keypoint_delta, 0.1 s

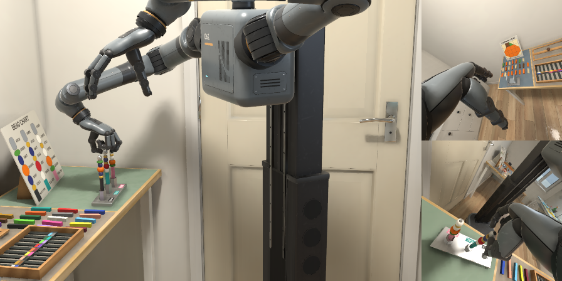R -366 485 1855, 7 100 0, 98 -7 -21, 10, tips 17 28 107, 26 65 109, 6 44 75, -13 41 66. L -193 168 1156, -6 100 -1, 92 6 38, 96, tips 17 13 122, 29 -106 123, 6 -107 125, -18 -107 121. Base. Camera 639, -1 23 97, 100 2 0

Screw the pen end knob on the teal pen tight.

R499501498496500500505499498t500500500i500500500m500501499r500500499 L500500500 B500500500
